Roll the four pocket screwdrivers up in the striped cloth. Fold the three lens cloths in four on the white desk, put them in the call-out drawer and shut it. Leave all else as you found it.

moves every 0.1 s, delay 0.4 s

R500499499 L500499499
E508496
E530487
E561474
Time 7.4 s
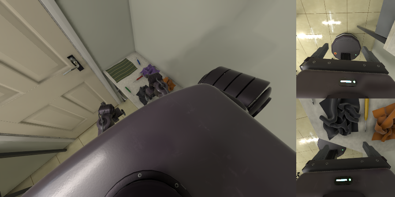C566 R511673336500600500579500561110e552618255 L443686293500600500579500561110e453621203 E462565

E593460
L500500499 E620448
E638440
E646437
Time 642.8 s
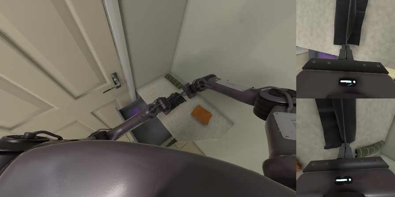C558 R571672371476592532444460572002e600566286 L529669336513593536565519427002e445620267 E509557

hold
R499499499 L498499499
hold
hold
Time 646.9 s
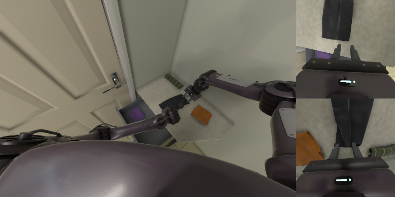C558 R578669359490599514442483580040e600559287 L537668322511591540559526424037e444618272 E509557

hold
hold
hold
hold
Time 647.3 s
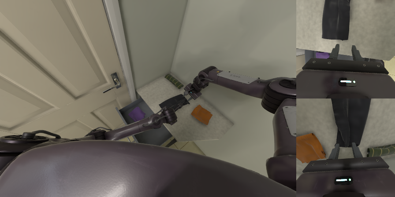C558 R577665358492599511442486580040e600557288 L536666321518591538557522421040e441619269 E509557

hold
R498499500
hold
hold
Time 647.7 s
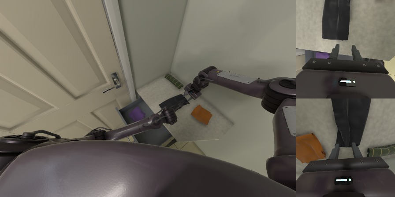C558 R576665358492599511442486580040e600557288 L536666321517591538557523421040e441619269 E509557

hold
R495507501497501497491 L495499498503506499503
R491515503494502495482 L490498496506511499507
R487517503492502495500 L488499496506513498500
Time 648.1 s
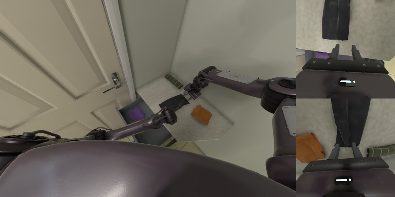C558 R576665358491599511442486580040e600557288 L536666321517591538557523421040e441619269 E509557

R488516503493502495500 L488499497506513498509
R493512501 L489499495506513498500
R498508498499501499500 L491499495506513498504
R501507497 L491499494506514498500
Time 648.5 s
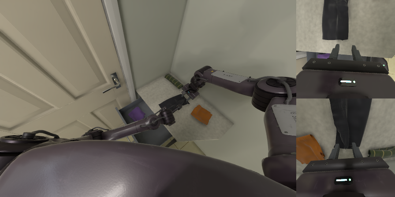C558 R574669359495600507443492582040e593560292 L534665320521589541550526417040e436619269 E509557

R500507498 L491499494507513498503
R499507498 L490499495507513498500
R498507498 L489499496507513499500
R499506498 L489501496509513499500
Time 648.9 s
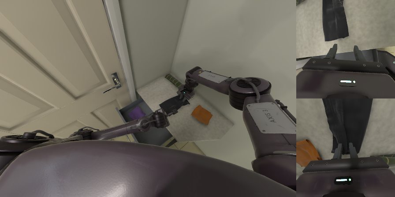C558 R572675360500600500444500583022e582566296 L530665318533584543534532412053e426617269 E509557

R499504498 L488502497511513500500
R500503498 L487502498512512500500
R500503498 L487503498512512500500
L487503497513512500500
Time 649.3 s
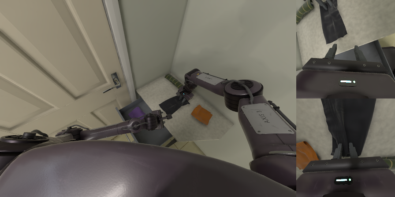C558 R572679360500600500445500583022e579568296 L526665317543579544516541410056e415612270 E509557

R500500498500500500505 L488503497513512500500
L488503497512512500500
R500500498500500500509 L488503497512513500500
L488503497513513500500
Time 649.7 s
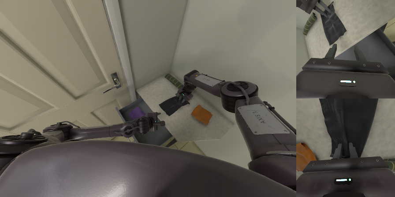C558 R572681360500600500445500583022e578570296 L521666316552571548499556417056e406606273 E509557

R501500497501500500514 L488503497513512500500
R502500495 L489504498512509500500
R503500495500500500504 L491506498512506500500
R502500496 L492507498513505500500
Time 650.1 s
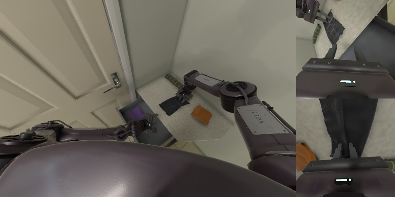C558 R572681360500600500445500583022e578570297 L515667315562561549485571431056e399601272 E509557

R502500496500500500505 L492506498513505500500
R502500495 L491506499512506500500
R502500496500500500505 L492506499511505500500
R502500496 L495503499507503500500
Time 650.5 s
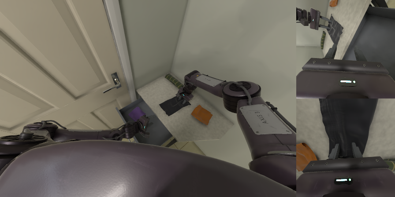C558 R572681359500600500444500583040e580570296 L510670314569552551476582449056e396598271 E509557

R503500496500500500505
R503500496
R502500496
R502500496
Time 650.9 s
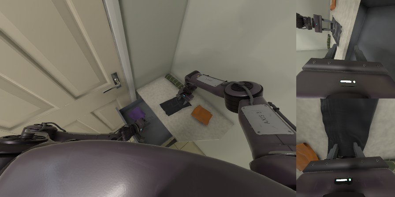C558 R573681358500600500444500583049e581569296 L506673314573542554472590467056e395599269 E509557

R502500496
hold
hold
R501497498
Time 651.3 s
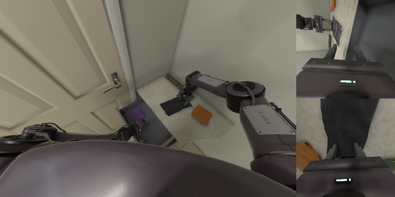C558 R574681357500600500444500583054e582569295 L506673314574541554472591469056e395599269 E509557

R501493498
R500490498
R498489498501500500503
R494483497
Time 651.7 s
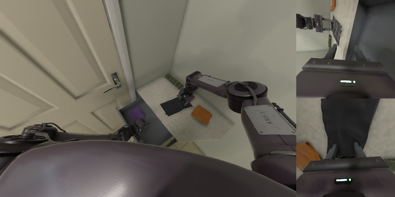C558 R574681357500600500444500583054e583569295 L506673314574541554472591469056e395599269 E509557

R489478495500500500506e505483502
R486475494
R486477494
R491485496
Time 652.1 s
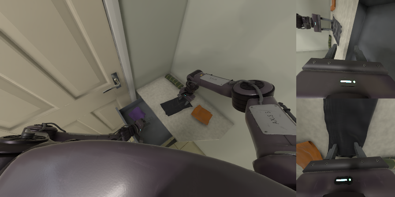C558 R574677357500600500444500583054e586566295 L506673314574541554472591469056e395599269 E509557

hold
hold
hold
hold
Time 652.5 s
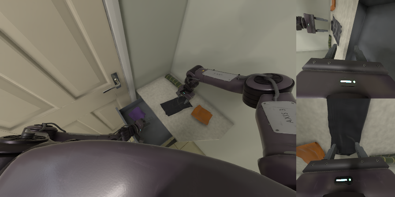C558 R568668355500600501444500583060e590559295 L506673314574541554472591469056e395599269 E509557

hold
R501499498 L501500499
hold
L501500499
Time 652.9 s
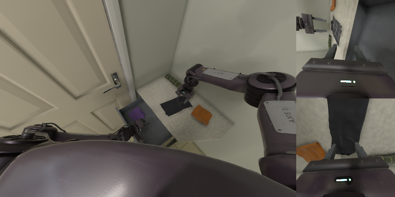C558 R568667355500600500444500583060e590558294 L506673314574541554472591469056e395599269 E509557

L501500499
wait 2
R487504493500503500500
R473509486500505500500
R467511484500506500500
R468511484500506500500
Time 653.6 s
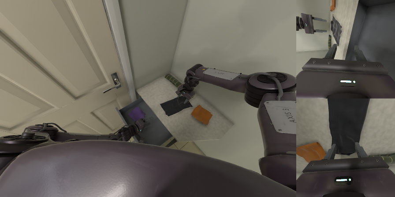C558 R568666355500600500444500583060e590558294 L506673314574541554472591469056e396599269 E509557

R469511484500506500500
R472511485500506500500
R483510491
R494510496
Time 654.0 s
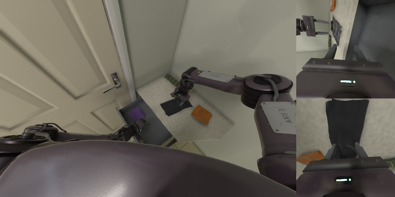C558 R558670350500600500450500586060e589561295 L506673314574541554472591469056e396599269 E509557

R500510499
R501510499
R500507499
R500504499
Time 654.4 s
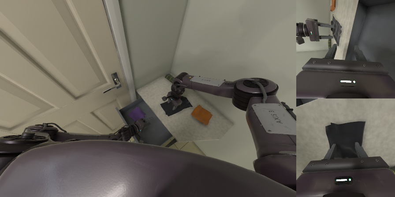C558 R547675345500600500456500590060e585565295 L506673314574541554472591469056e396599269 E509557

R500503499
R501502499
R501502499
R501502499 L501500499501500500503
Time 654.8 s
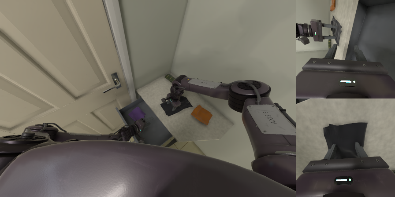C558 R547679345500600500456500590060e583568295 L506673314574541554472591469056e396599269 E509557

L503505499502501500500
R500500498 L505511498504501499506
R499500497500499500500 L506513498505501499500
R497500495500498501500 L507513497505501500510
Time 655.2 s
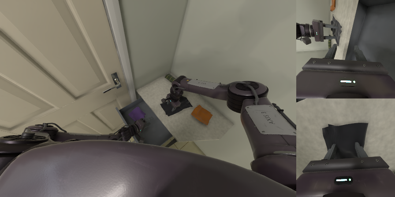C558 R547681345500600500456500590060e583569295 L506673314574541554472591469056e396599269 E509557

R496500494500498501500 L507512498505501500500
R496500494500498500500 L506512498504502500500
R494500491500497500500 L504507498502501500500e508505504
R491500488500496500500
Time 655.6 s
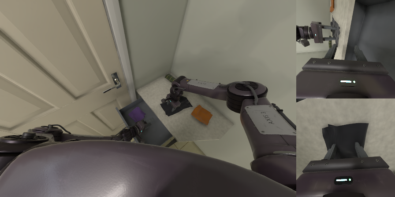C558 R547681345500600500456500590060e582569295 L508677314575537555473593474063e399603268 E509557

R490500487500495500500
R489500486500495500500
R489500486500495500500
R490500486500496500500e498498501
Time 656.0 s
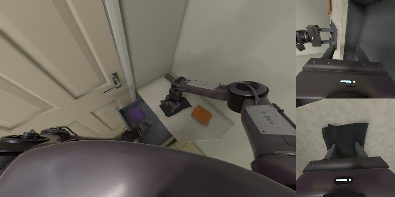C558 R544681343500600500452500588060e583569295 L511682313576534555472594480066e404606268 E509557

R490500487500496500500
R490500488500496500500
R490500489500497500500
R491500490
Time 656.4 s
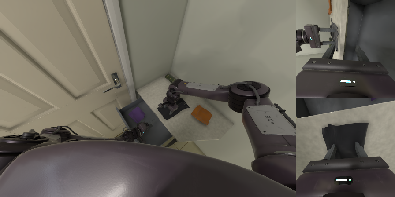C558 R540681337500600500446500584060e584568295 L511682313576534555472594480066e404606269 E509557

R492500491
R492500491
R492500492
R492500492
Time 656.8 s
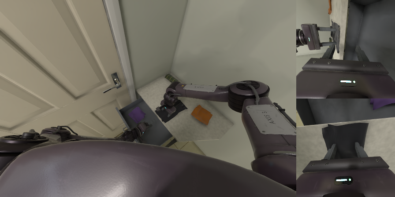C558 R535681332500600500442500581060e583568296 L511682313576534555472594480066e404606269 E509557

R492500491
R493500492
R496500495
hold
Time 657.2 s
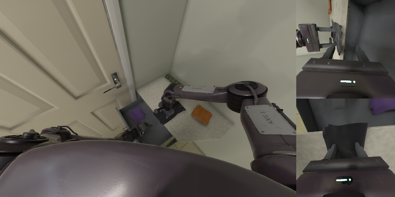C558 R532681329500600500441500581060e582569296 L511682313576534555472594480066e404606269 E509557

hold
hold
L505502503
L510504507
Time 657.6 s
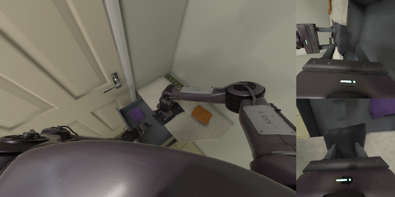C558 R529681326500600500441500581060e582569296 L511682313576534555472594480066e404606269 E509557

L512504509
L511504508
L512502508
L514500509
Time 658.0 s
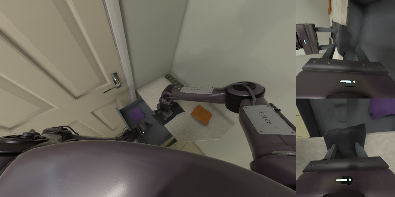C558 R529681326500600500441500581060e582569296 L512683315576534555472594480066e405607269 E509557

L514499510
L514499509
L510499506
L506499503
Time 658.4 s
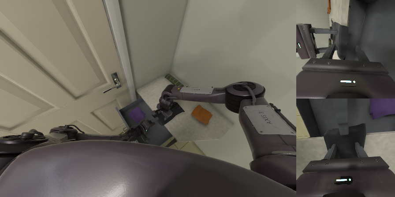C558 R529681326500600500441500581060e581569296 L518684319576534555472594480066e410609271 E509557

L504499502
L503499502500500500490
L501498500
L500498499501500500483
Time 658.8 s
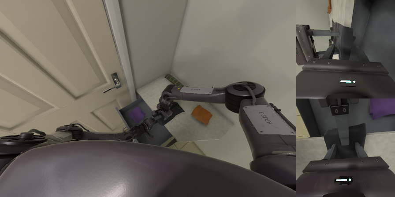C558 R529681326500600500441500581060e581569296 L523684322576534555472594480066e414611272 E509557

L499498498
L499498498500500500477
L499498498
L499498498500500500493
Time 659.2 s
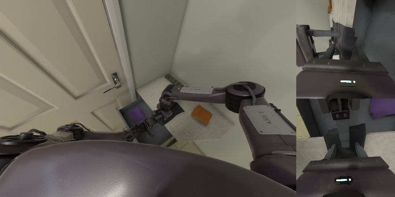C558 R529681326500600500441500581060e581569296 L523684323576534555472594480066e415611273 E509557

L498498498
L498498498500500500494
hold
L499498498500500500493
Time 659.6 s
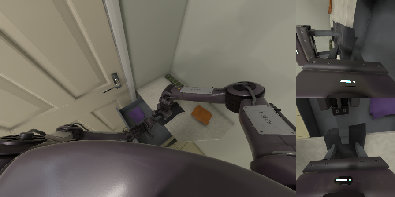C558 R529681326500600500441500581060e581569296 L523683323576534555472594480037e414611273 E509557

L499498498
L499498498500500500493
L499498498500500500494
L499498498500500500494
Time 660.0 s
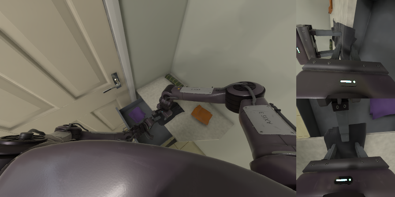C558 R529681326500600500441500581060e581569296 L522683322576534555472594480024e413610273 E509557

L499498498
L499498498500500500491
L499499498
L499499498
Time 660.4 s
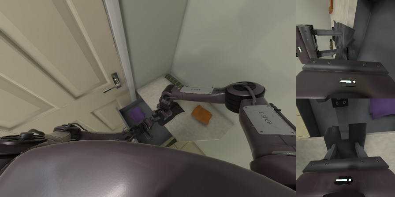C558 R529681326500600500441500581060e581569296 L522682322576534555472594480016e412610272 E509557

L499498498501500500495
L499498498500500500495
hold
hold
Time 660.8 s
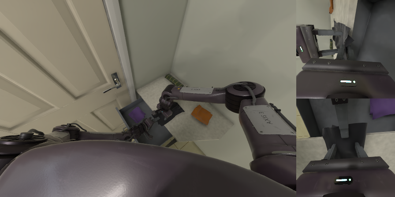C558 R529681326500600500441500581060e581569296 L521682321576534555472594480010e411609272 E509557

L500499499
hold
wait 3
R500494499
R502486500
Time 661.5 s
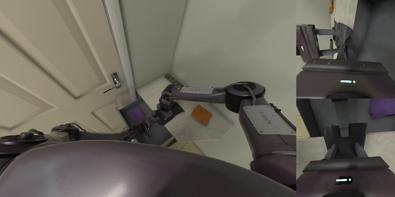C558 R529681326500600500441500581060e581569296 L521681321576534555473594480009e411609272 E509557

R514481505
R526480509
R532479511
R533480511e520482494 L501499499
R536487509e520485492 L501495499500500501500
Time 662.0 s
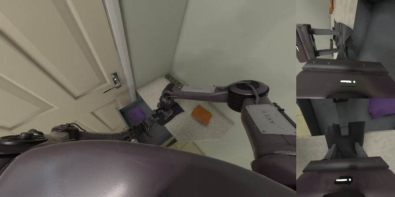C558 R530677327500600500441500581060e583568296 L521681321576534555473594480009e411609272 E509557

R538494505 L500490499499500502500
R540497504 L499488500498500503500
R540497504 L500488500498500503500
R540496504 L500488499499500502500
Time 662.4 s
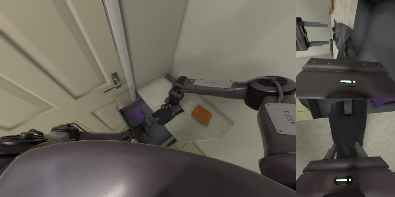C558 R544668332500600500441500581060e592560293 L521681321576534555472594480009e410609272 E509557

R540496504 L500487499498500502500
R540497503 L501482500496500505500
R537497503e511493490 L502477501495500508500
R522497502 L503474502494500508500
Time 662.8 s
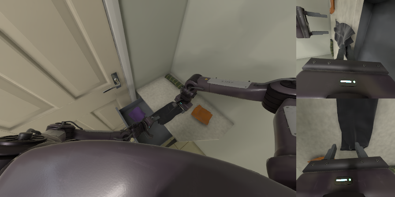C558 R561667334500600500441500581060e601557288 L521676321574539554468592477009e407607274 E509557

R507498501 L502473502494500508500
R499500499500500500500 L501473501494500509500
L501473500494500508500e498487517
R499499498 L503472501494500507500e502489518
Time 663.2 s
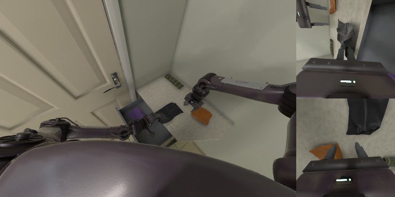C558 R578666336500600500442500581060e608555283 L521667321571549552461587472009e404603276 E509557

L504472502494501508500e505492516
L505472502494501508500
L505472502494500507500
L504472501494500507500
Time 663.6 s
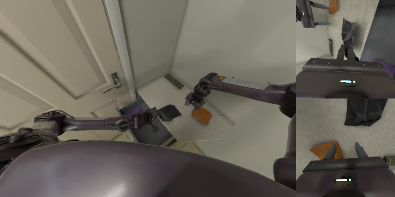C558 R578666336500600500441500581060e608554282 L522655322564561547450579464009e402597282 E509557

L503472501495500507500
L502477502496500506500
L502482501497500504500
L502483500498500503500
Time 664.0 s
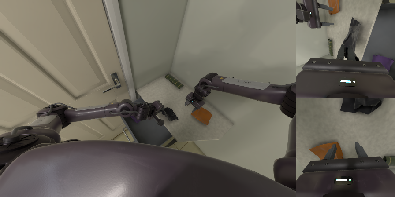C558 R578666336500600500441500581060e608554282 L524643323556572541442570458009e405595288 E509557

L501483500498500503500
L501484500498500503500
L502485501498500503500e516488517
L501490500e509488513
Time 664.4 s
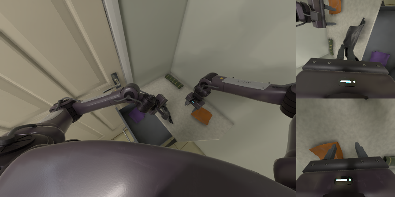C558 R578666336500600500441500581060e608554282 L525633324551578537437563454009e414595295 E509557

hold
hold
hold
hold
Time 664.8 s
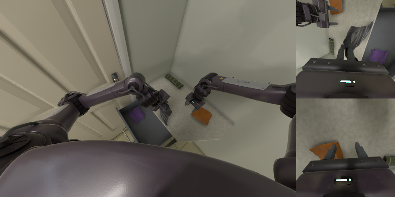C558 R578666336500600500441500581060e608554282 L527626325548581535435559453009e421592301 E509557

hold
R499499500
hold
hold
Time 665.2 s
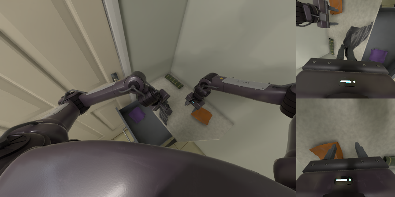C558 R578666336500600500441500581060e608554282 L527626325547581535435559453009e422591302 E509557

hold
hold
hold
hold
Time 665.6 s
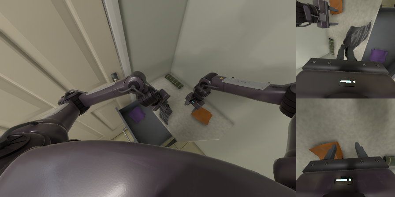C558 R578666336500600500442500581060e608554282 L526626325547581535435559453009e422591302 E509557

hold
hold
hold
hold
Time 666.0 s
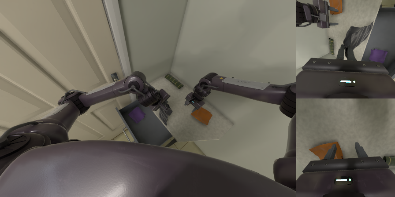C558 R578666336500600500441500581060e608554282 L526626325547581535435559453009e422591302 E509557

hold
hold
hold
hold
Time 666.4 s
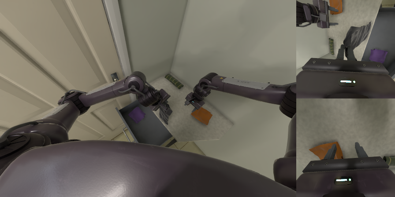C558 R578666336500600500441500581060e608554282 L526626325547581535435559453009e422591302 E509557

hold
R510498493 L500500499504496504500e513493510
R520498487 L501501499507493507500e525486518
R526498484 L503504500505495506500e520487515
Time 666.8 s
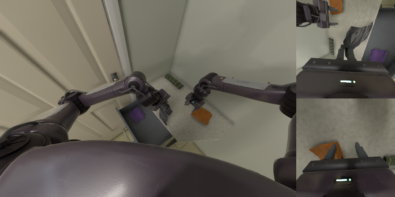C558 R578666336500600500441500581060e608554282 L526626325547581535435559453009e422591302 E509557

R525497484 L503507501e508492506
R524497485 L502508501500499501500e501495503
R521497486 L500508501499500501500e501495503
R512498490 L503506502e503497503
